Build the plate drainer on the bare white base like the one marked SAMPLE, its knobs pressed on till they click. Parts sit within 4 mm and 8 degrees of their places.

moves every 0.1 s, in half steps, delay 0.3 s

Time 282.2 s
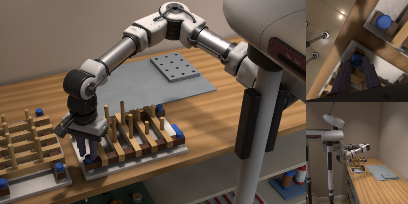C535 R462696467499600500407499536029e521625534

R501522502
R500522500
R500512500
R500506500
hold
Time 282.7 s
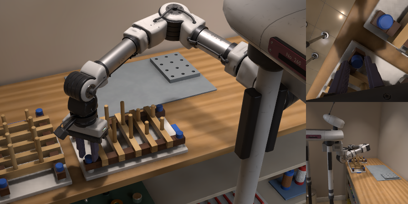C535 R462698467499600500407499536029e521626535

hold
R500500500500500500497
hold
hold
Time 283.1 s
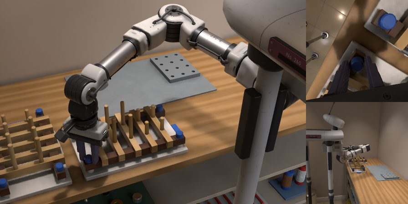C535 R462700468500600500407499536029e521627535

hold
R500500500500500500497
hold
R500500500500500500497
hold
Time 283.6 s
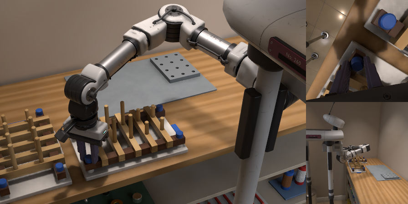C535 R462700468500600500407499536023e521627535

hold
hold
hold
R500496500500500500496
R500492500500500500509
R500490500
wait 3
